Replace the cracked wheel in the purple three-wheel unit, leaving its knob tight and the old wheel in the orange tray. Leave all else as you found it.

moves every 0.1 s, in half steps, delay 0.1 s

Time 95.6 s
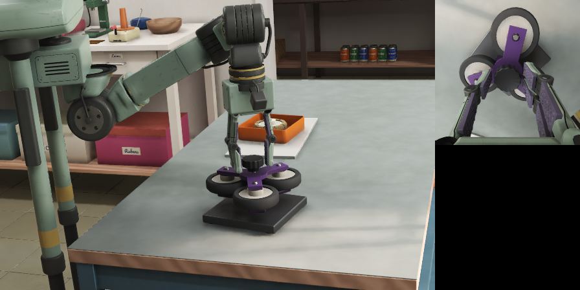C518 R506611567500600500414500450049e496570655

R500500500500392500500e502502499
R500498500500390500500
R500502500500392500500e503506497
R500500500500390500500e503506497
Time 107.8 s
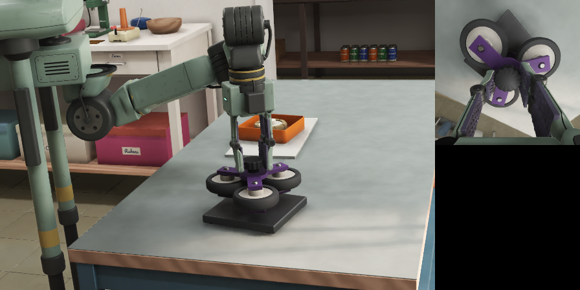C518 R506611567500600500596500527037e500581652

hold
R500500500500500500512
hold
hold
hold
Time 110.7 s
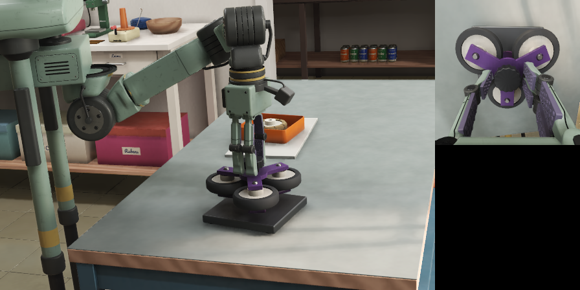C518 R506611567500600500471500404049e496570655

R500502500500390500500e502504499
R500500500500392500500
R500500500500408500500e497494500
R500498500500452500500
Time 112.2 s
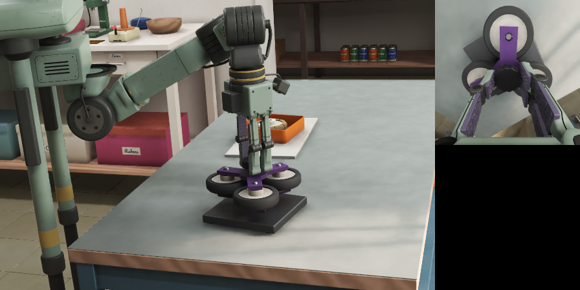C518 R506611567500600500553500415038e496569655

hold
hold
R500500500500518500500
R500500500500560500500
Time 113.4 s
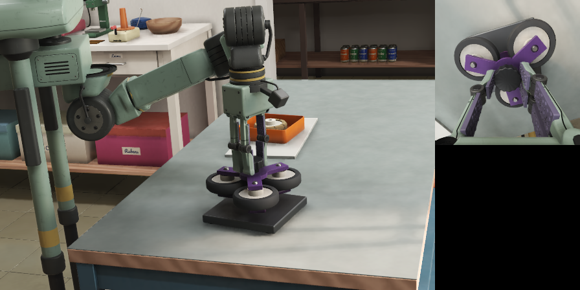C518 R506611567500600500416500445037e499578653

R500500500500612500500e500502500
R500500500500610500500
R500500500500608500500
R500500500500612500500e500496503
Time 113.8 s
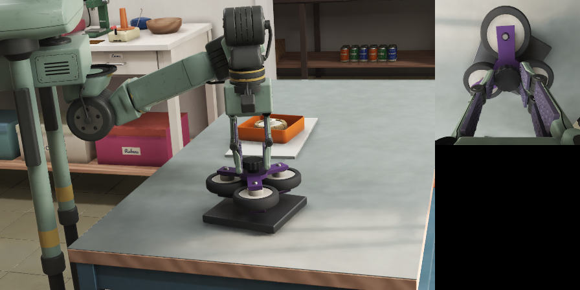C518 R506611567500600500403500525037e500580652

R500500500500610500500
R500500500500608500500
R500500500500608500500e500502500
R500500500500608500500e495488504
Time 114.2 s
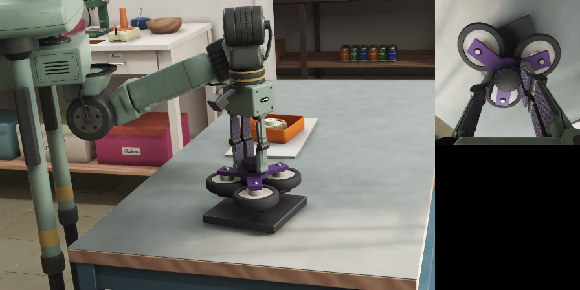C518 R506611567500600500454500589037e500580652

R500500500500612500500
R500500500500610500500e500500500
R500500500500608500500e498492501
R500500500500610500500
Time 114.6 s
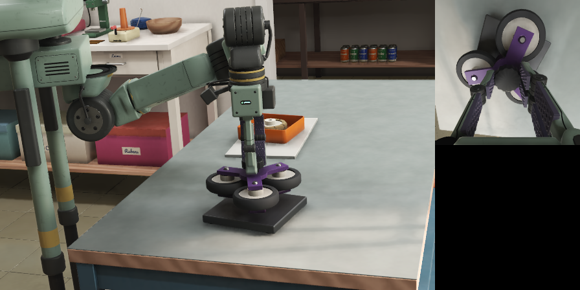C518 R506611567500600500534500594037e500579653

R500500500500612500500
R500500500500608500500
R500500500500590500500
R500500500500552500500
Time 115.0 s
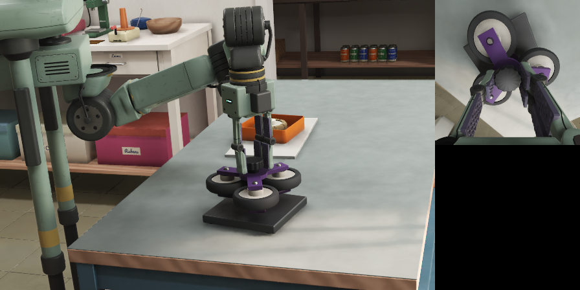C518 R506611567500600500592500540037e501582652

hold
hold
R500500500500500500512
hold
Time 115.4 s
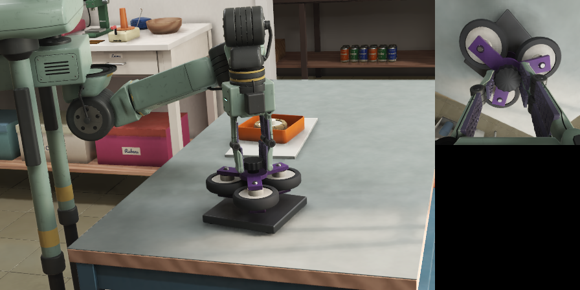C518 R506611567500600500596500526038e501583652

hold
hold
R500500500500496500500
R500500500500462500500
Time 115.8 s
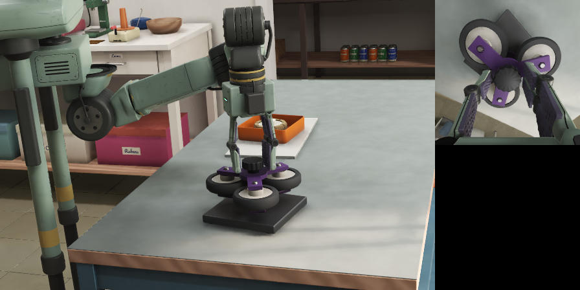C518 R506611567500600500596500527049e501583652

R500500500500420500500
R500500500500400500500
R500500500500394500500
R500500500500392500500
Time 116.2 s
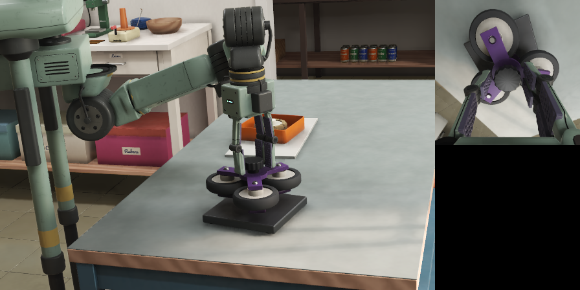C518 R506611567500600500565500576049e500579653

R500500500500392500500
R500500500500394500500
R501500502500394500500
R500498500500394500500
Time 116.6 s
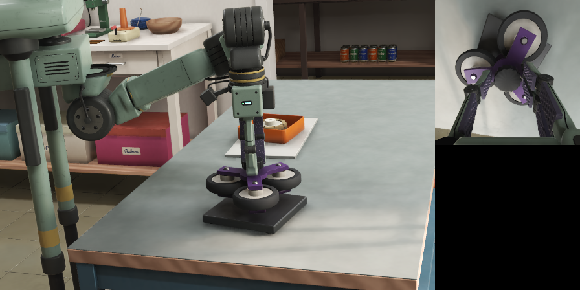C518 R506612567500600500478500598049e498575654

R500500500500394500500
R500500500500390500500
R500500500500390500500
R500500500500394500500e497494505
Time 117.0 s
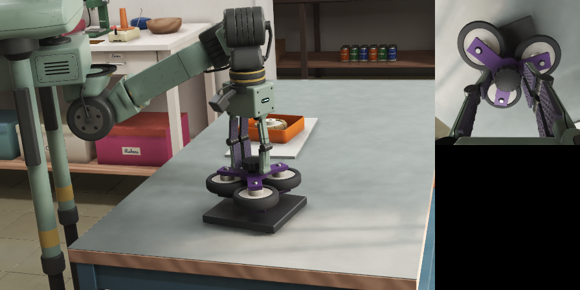C518 R506612567500600501420500560049e496570655

R500500500500392500500
R500500500500392500500e503506503
R500498500499392498500
R500502500500394500500e500498503
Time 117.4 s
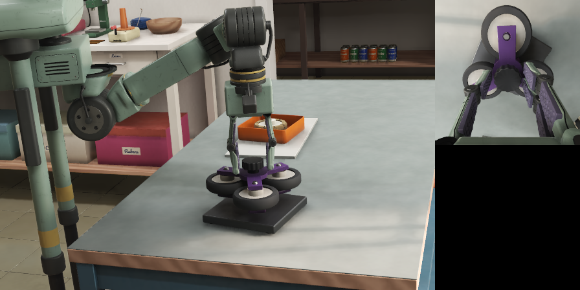C518 R506612567500600500402500482049e496569655

R500500500500392500500e502504499
R500500500500394500500
R500500500500392500500e502504499
R500498500500390500500
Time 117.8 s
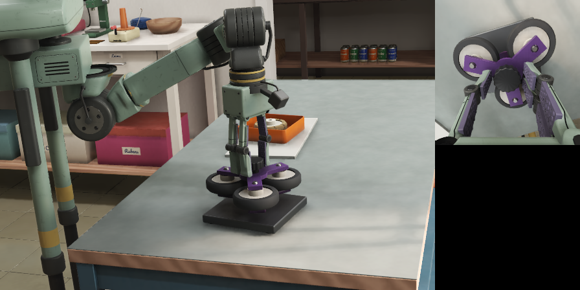C518 R506611567500600500446500416049e496570655

R500502500500394500500e503506497
R500498500500392500500e503504500
R500500500500396500500e500500500
R501500502500430500500
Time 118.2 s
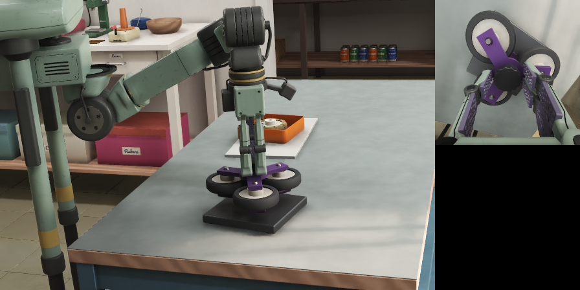C518 R506611567500600500532500405049e496570655

R500500500500470500500
hold
hold
R500500500500502500477
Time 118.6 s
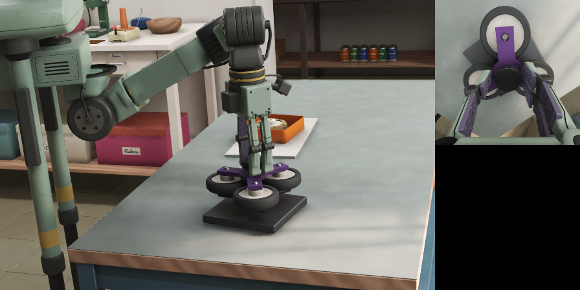C518 R506611567500600500545500410049e496569655

hold
hold
hold
hold
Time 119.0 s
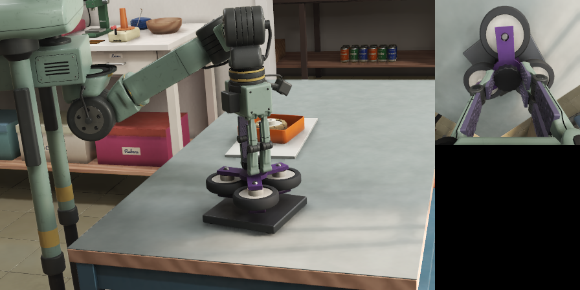C518 R506611567500600500544500410038e496569655

hold
R500502500500502500500
R500502500500534500500
R500504500500576500500
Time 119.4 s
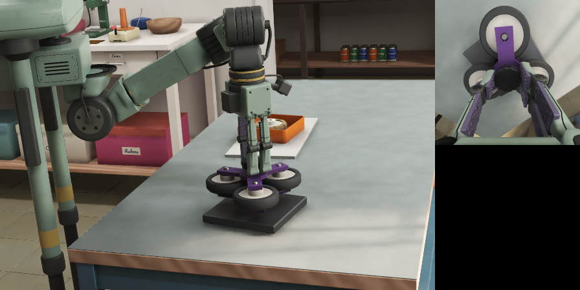C518 R506611567500600500534500406037e496570655

R500506500500598500500e515532493
R500508500500606500500
R500510500500606500500
R500512500500606500500
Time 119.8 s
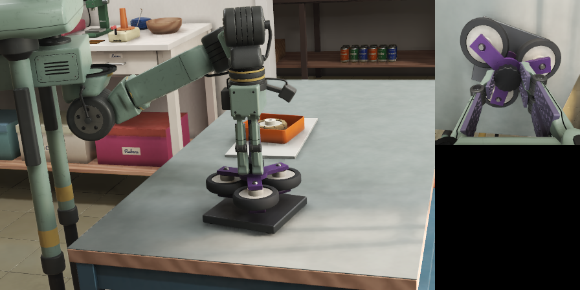C518 R506611567500600500461500408037e498576654

R500512500500606500500
R500512500500604500500
R500512500500606500500
R500512500500604500500e503506500
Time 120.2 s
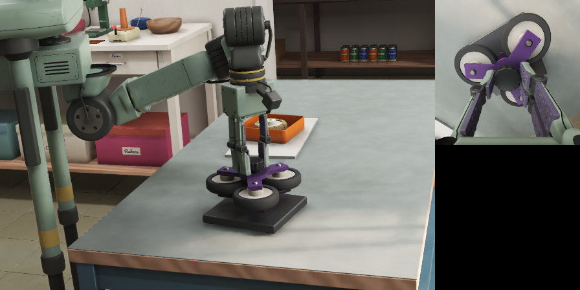C518 R506611567500600500407500463037e500580653

R500512500500606500500e501502502
R500512500500606500500
R500512500500604500500e504510502
R500512500500604500500e500496503
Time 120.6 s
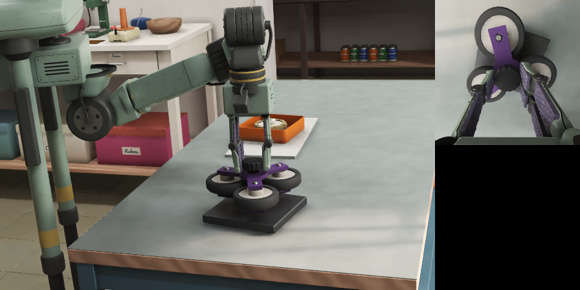C518 R506612567500600500413500549037e500580653

R500512500500606500500e501502502
R500512500500604500500e504514499
R500512500500608500500e501500504
R500512500500604500500e501498504
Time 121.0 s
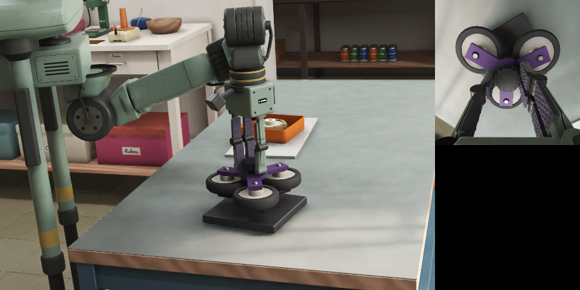C518 R506612567500600500473500596037e500579653

R500512500500604500500
R500512500500602500500e501502502
R500512500500590500500e499496506
R500512500500570500500e502504506
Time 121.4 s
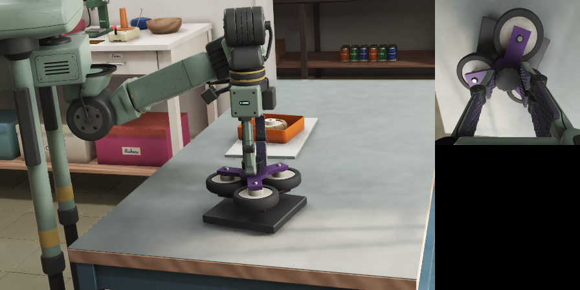C518 R506612567500600500535500594037e500579653

R500512500500554500500
R500512500500544500500
R500512500500530500500
hold
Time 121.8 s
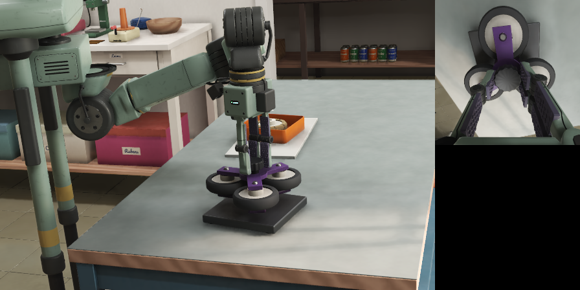C518 R506612567500600500562500579037e500580653

hold
R500506500500504500524
R500502500
hold
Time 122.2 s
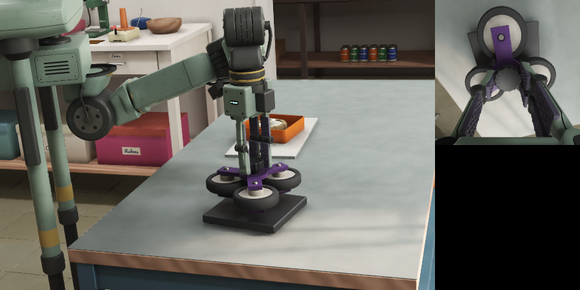C518 R506612567500600500563500578041e500580653

R498496501
R498482501
R500466500
R497450503
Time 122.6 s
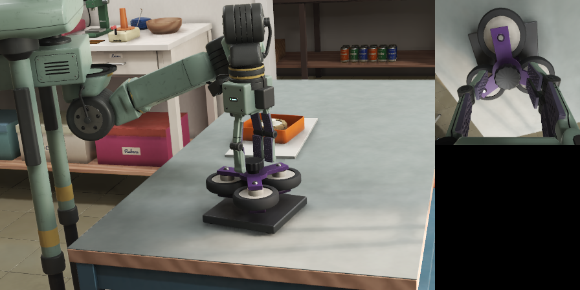C518 R506607568500600500563500577061e499578652

R493438508
R480434523
R468436536
R468452536
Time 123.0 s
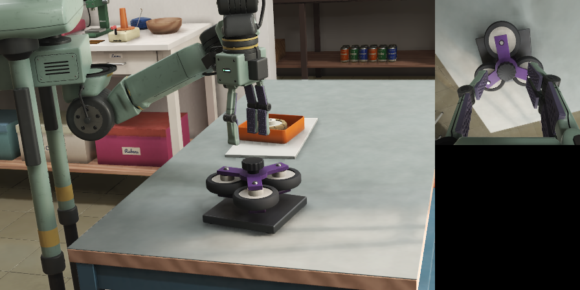C518 R502594572500600500564500577061e496571654

R476472527
R488490514
hold
hold
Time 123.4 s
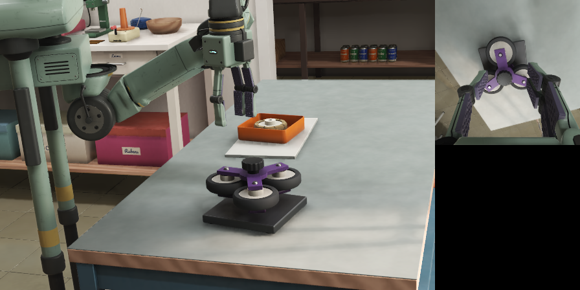C518 R499590576500600500563500577061e496569657

hold
hold
hold
hold
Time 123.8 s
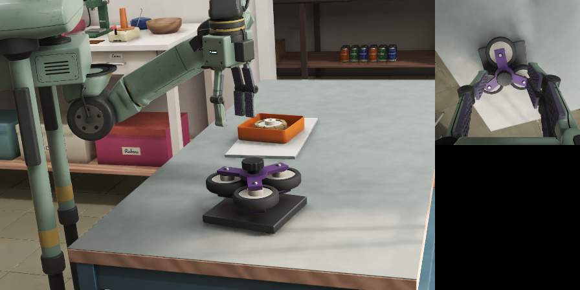C518 R499590576500600500563500577061e496569657

hold
hold
hold
hold
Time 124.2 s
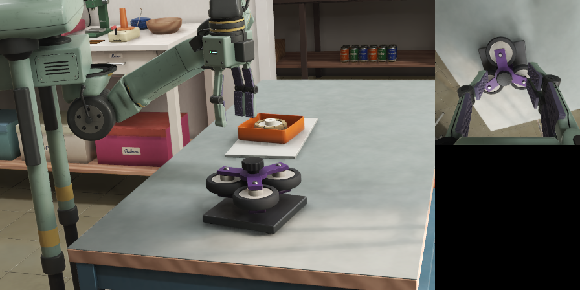C518 R499590576500600500563500577061e496569657

done
